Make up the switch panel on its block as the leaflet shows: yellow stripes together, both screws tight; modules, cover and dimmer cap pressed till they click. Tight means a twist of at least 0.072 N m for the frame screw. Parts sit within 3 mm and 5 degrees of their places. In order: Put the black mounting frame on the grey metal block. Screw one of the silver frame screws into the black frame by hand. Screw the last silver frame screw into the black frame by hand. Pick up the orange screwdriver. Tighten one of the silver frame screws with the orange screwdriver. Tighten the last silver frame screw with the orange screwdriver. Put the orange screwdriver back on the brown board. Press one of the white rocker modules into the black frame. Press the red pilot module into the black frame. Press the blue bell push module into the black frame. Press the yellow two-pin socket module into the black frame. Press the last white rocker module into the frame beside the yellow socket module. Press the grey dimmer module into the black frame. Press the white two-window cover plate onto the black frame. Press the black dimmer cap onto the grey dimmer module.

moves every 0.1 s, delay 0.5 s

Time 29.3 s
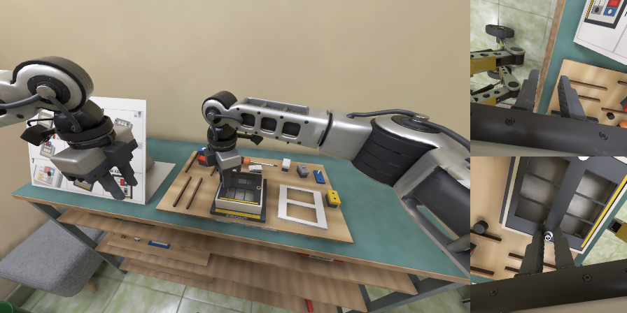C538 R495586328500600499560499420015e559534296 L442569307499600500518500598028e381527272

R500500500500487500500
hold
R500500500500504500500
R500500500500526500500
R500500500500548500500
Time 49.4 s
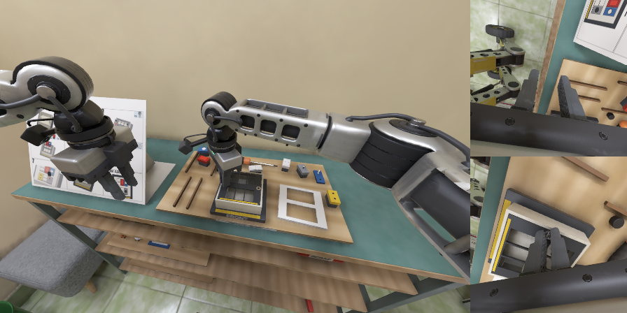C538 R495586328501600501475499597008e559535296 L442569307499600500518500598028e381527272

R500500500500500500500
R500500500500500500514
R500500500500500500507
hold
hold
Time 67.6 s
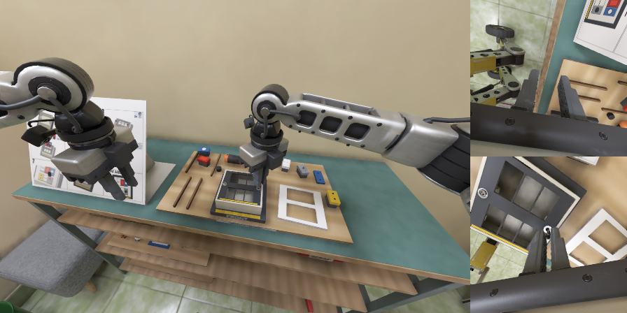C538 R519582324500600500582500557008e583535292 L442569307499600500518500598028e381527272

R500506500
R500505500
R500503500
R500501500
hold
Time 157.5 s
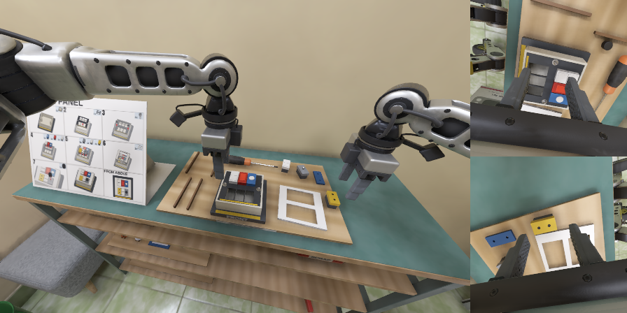C538 R573582320500600500476499403055e618540265 L489569323499600501518499598049e419512305

L449498482e460515459
L455502484499500500500
L462505487
L473508491
L485509495
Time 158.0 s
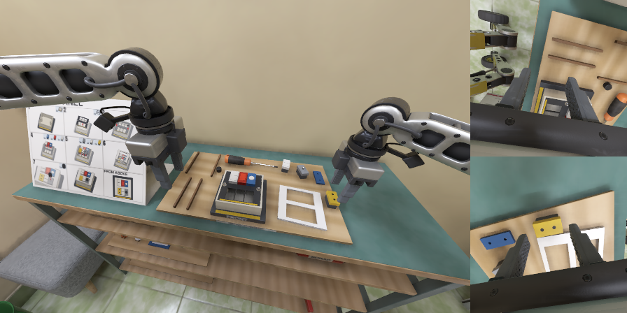C538 R573587321500600500478500403055e618542265 L461567313500600501518499598049e393517287

R500500500 L493507498
hold
hold
hold
R499508501
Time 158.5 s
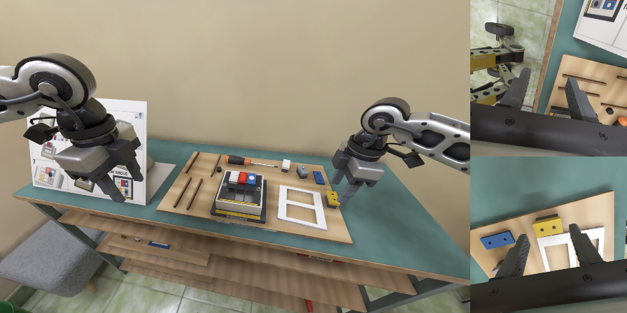C538 R573586321500600500478500403055e618542265 L443569307500600500518500598049e381525272

R498517501
R499519501500501500500
R500516500
R500511500
R500506500
R500503500
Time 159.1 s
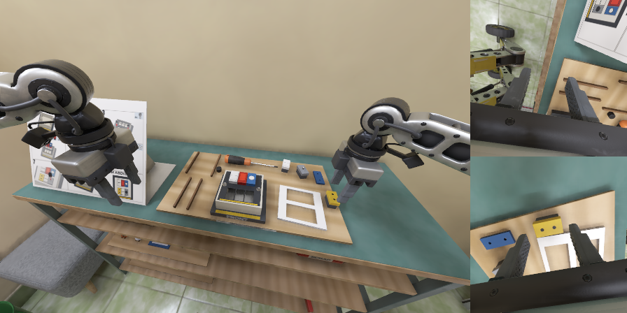C538 R573589321500600500478500403055e618543265 L443570306500600500518500598049e381525271

R500501500
hold
R500499500500500500460
R500499500500500500460
R500500500500500500460
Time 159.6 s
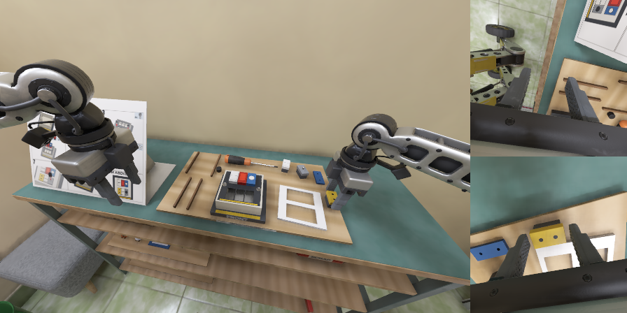C538 R573595321500600500477500403055e617545265 L443570306500600500518500598049e381525271

R500500500500500500490
R500500500500500500490
R500500500500500500490
hold
hold
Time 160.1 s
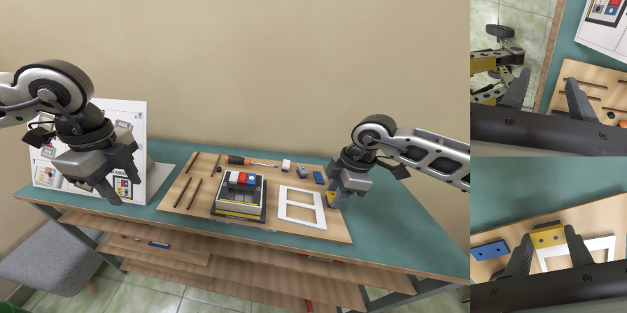C538 R573595321500600500477500403043e617545265 L443570306500600500518500598049e381525271

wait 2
R500490500
R498478500
R489468500
R478465500500499500500
R464471499
R453481499499499500500
R447489499e472486529
R445493499500499500500e471482527
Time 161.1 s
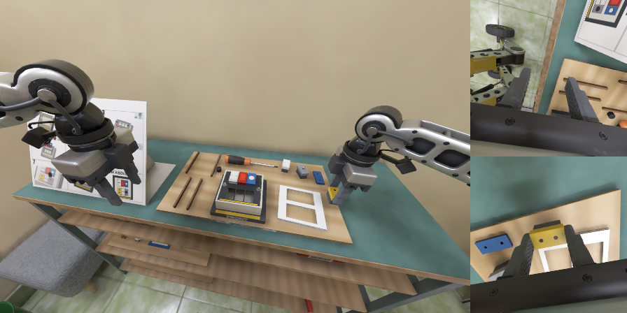C538 R571587321499600501477500403043e617542266 L443570306500600500518500598049e381525271

R445495499501498500500
R445496499
R446496499500499500500
R446496499500499500500
R446498499500499501500
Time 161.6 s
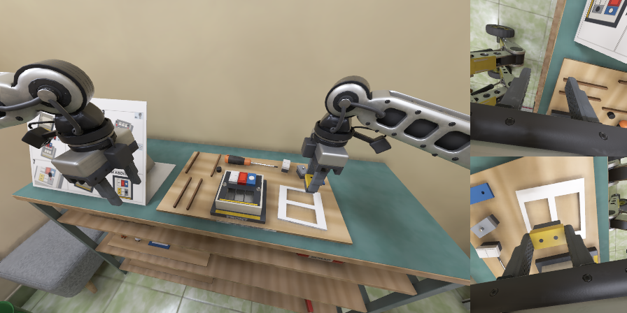C538 R546577321500600500479500402043e604535280 L443570306500600500518500598049e381525271

R447500499500499501500
R453504500
R461508500500499500500
R477513500
R492515500
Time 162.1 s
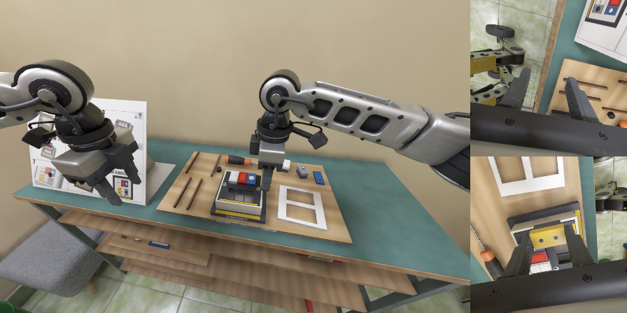C538 R516575320500600500481500402043e581533292 L443570306500600500518500598049e381525271

R499510500
hold
hold
hold
hold
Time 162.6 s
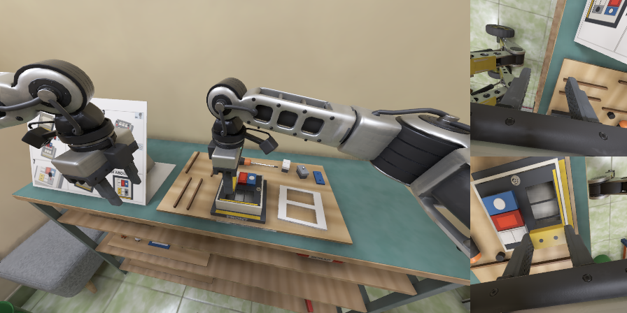C538 R499580320500600499482499402043e566534296 L443570306500600500518500598049e381525271

R500502500501500500500
R500504500
R500506500
R500506500
R500506500
R500505499
hold
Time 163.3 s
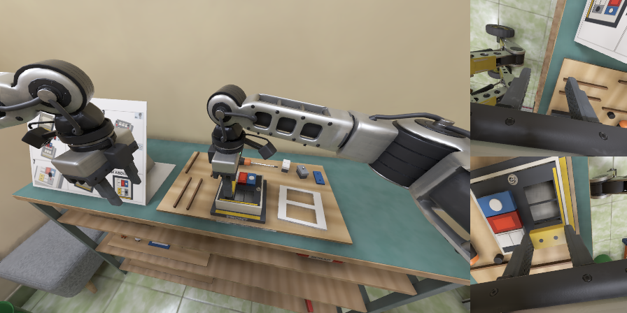C538 R499582320500600500482500402043e566535296 L443570306500600500518500598049e381525271

R500501500
hold
hold
R500505500
R500509500
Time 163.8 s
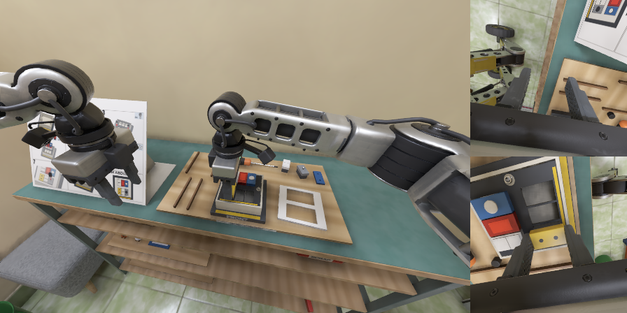C538 R499584320500600500482500402043e567536296 L443570306500600500518500598049e381525271

R500511500
R500511500
R500512500
R500513500
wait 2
R500506500
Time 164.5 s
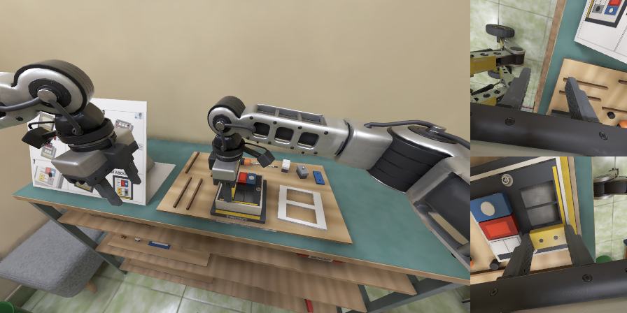C538 R499586320500600501482501402043e566538296 L443570306500600500518500598049e381525271

R500501500500500500515
R500500500500500500506
hold
hold
R500498500
R500490500
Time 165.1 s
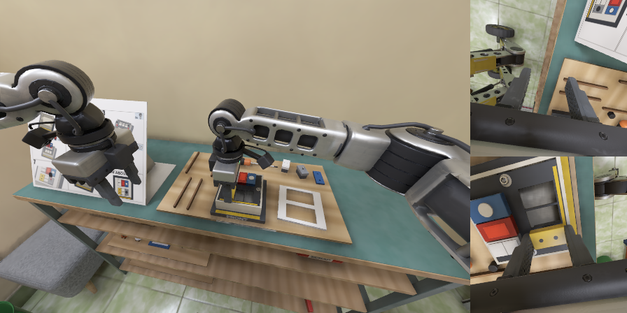C538 R499587320500600500482500402043e567538296 L443570306500600500518500598049e381525271

R503482502
R515481511500501500500
R527484521500502500507
R536490528500503500500
R540496531500503500500
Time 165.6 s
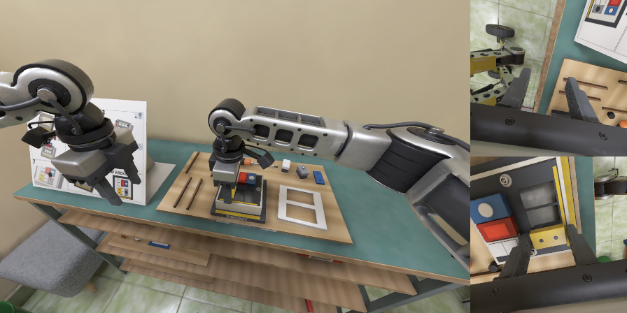C538 R499586320500600500482500402049e567537296 L443570306500600500518500598049e381525271

R541500532500504500500
R541501532500504500500
R541501532500503500500
R542502531500503500500
R541503531501504500500
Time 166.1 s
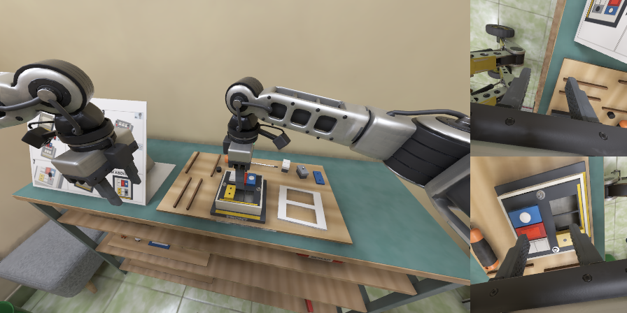C538 R511579329500600500479500402056e575533294 L443570306500600500518500598049e381525271

R540505530501503500500
R534509526500502499500
R527512521500502499500
R516514513
R507514506
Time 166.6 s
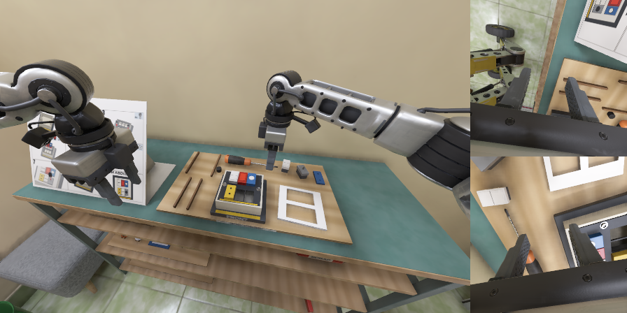C538 R534579347499600500472499404056e581533292 L443570306500600500518500598049e381525271

R501509502
hold
hold
hold
R501508500500503500500
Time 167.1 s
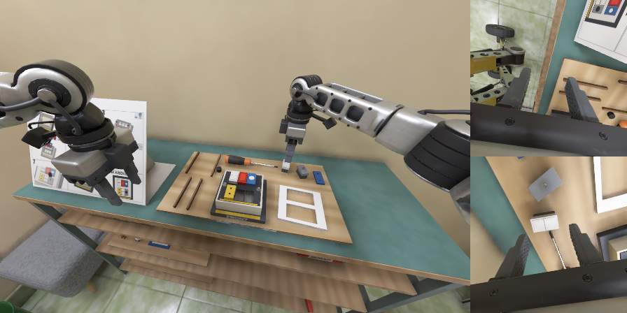C538 R549585358500600499469499405056e579535293 L443570306500600500518500598049e381525271

R501517501500506500500
R500519501
R499516501
R500511500
R500506500
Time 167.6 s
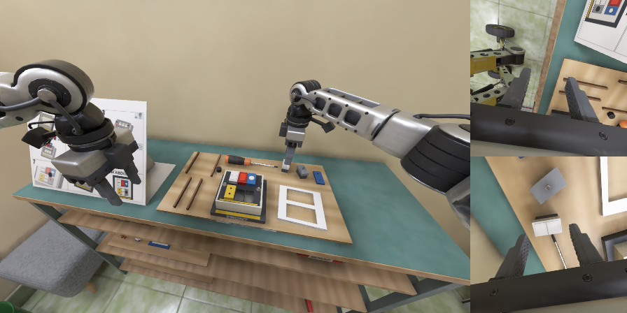C538 R548587358500600500469500405056e579536293 L443570306500600500518500598049e381525271

R500502500
hold
R500500500500500500460
R500500500500501500460
R500500500500500500460
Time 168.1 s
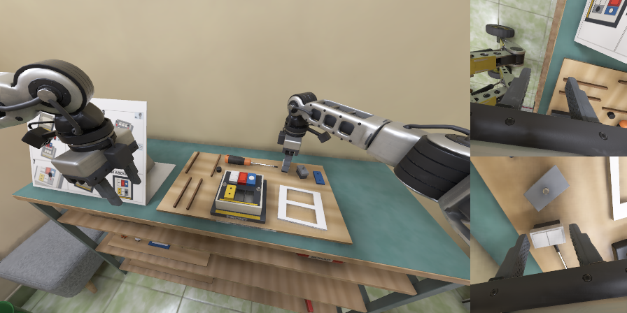C538 R549595358500600500464500407056e579540293 L443570306500600500518500598049e381525271

hold
R500500500500500500500
R500500500500501500490
R500500500500500500490
R500500500500500500490
hold
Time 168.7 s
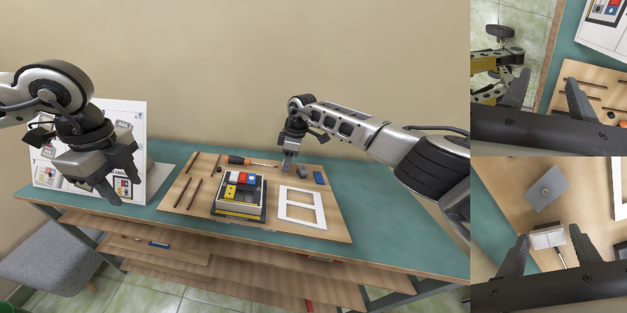C538 R549595358500600500464500407043e579540293 L443570306500600500518500598049e381525271

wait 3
R499490499
R498480498500499500500
R491471492500498500500
R482469483500497500500
R473472475500496500500
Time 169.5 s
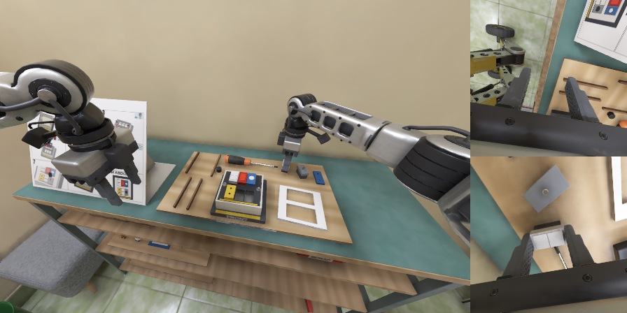C538 R549595358500600500464500407043e579540293 L443570306500600500518500598049e381525271

R466480469500496500500
R463487466499495500500
R463491465499495500500
R462493465499495501500
R461494465499495501500
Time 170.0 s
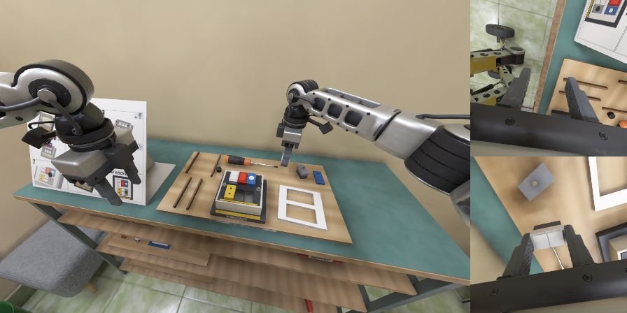C538 R543583353500600501467501406043e582534292 L443570306500600500518500598049e381525271

R462496465500495500500
R463498466500496500500
R468503471499497500500
R474508477499498500500
R485512486
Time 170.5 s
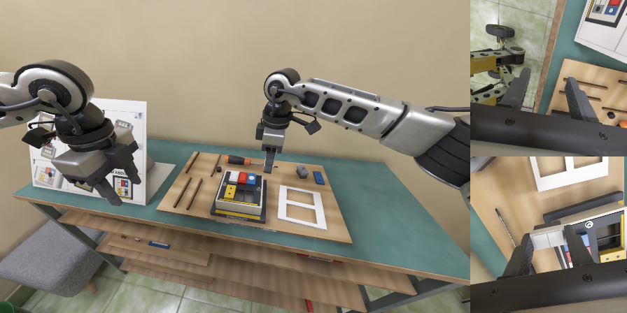C538 R523576335500600500476500403043e580532293 L443570306500600500518500598049e381525271

R494513495500499500500
R499509500
R500504500
hold
hold
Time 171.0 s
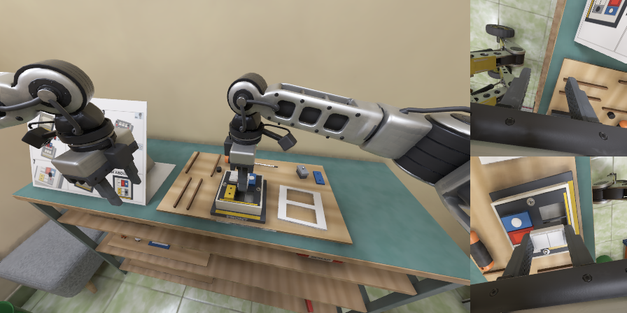C538 R506578319500600500482500402043e573533295 L443570306500600500518500598049e381525271

hold
R501502501500500501500
R501504501
R501505500
R500506500
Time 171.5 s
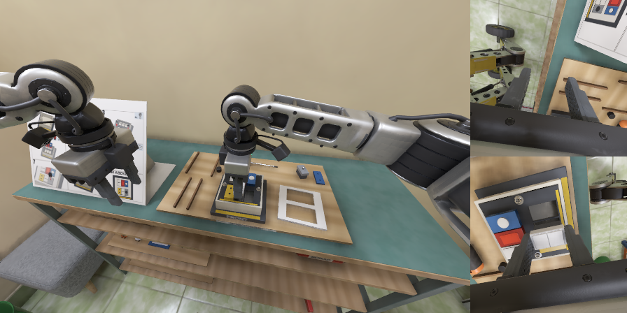C538 R505581318500600500482500402043e573534295 L443570306500600500518500598049e381525271

R500506500
R500505500
hold
hold
R500505500
R500509500
